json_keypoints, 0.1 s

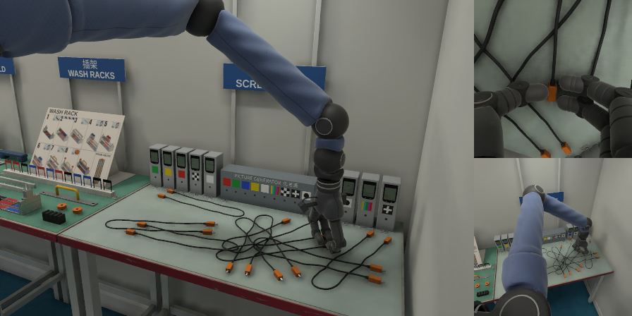R 624 -768 13, 11 -7 -99, 86 51 6, 12, tips 0 -17 158, 15 17 160, -15 17 160. Base. Camera -308 -783 543, 91 28 -30, 30 -96 2
{"arm": {"points": [610.4, -760.1, 132.3, 610.3, -776.3, 12.3, 637.6, -760.2, 14.4], "thumb": [0.0, -17.4, 158.3], "index": [15.2, 16.9, 159.9], "middle": [-15.2, 16.6, 160.0]}, "base": [0.0, 0.0, 0.000]}

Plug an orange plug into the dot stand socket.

{"arm": {"points": [609.8, -758.8, 124.2, 613.1, -773.9, 4.5, 634.5, -761.5, 6.1], "thumb": [0.0, -14.4, 158.3], "index": [15.2, 11.9, 159.9], "middle": [-15.2, 11.6, 160.0]}}
